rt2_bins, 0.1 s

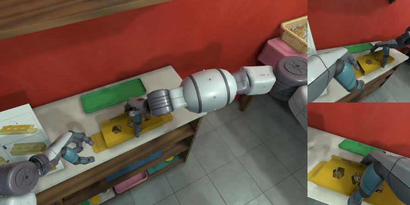R 824 96 38, -5 34 -94, 99 -12 -9, 99, tips 22 -14 151, 30 104 155, 6 107 155. L 751 299 112, -19 -54 -82, -96 29 4, 26, tips 21 -26 153, 22 -90 154, 9 -54 93. Base. Camera 397 222 782, 51 -29 -81, -51 -86 -1

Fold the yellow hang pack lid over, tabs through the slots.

0 128 128 130 128 128 128 73 128 128 128 128 128 128 128 128 128 132 128 125 128 128 128 199 128 128 128 128 128 128 128 128 128 128 128 128
